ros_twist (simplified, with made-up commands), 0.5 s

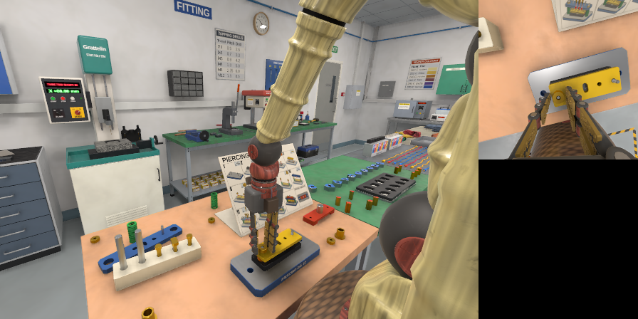R 366 29 90, -1 -2 -100, -8 -100 2, 34. Base. Camera -44 337 496, 83 -47 -29, -49 -87 1

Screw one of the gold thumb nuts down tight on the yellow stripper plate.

twist: {linear: {x: 0.001, y: 0.000, z: 0.000}, angular: {x: 0.01, y: -0.01, z: 0.01}}
gripper: {position: 0.000}
cmd_vel: {linear: {x: 0.000, y: 0.000}, angular: {z: 0.000}}
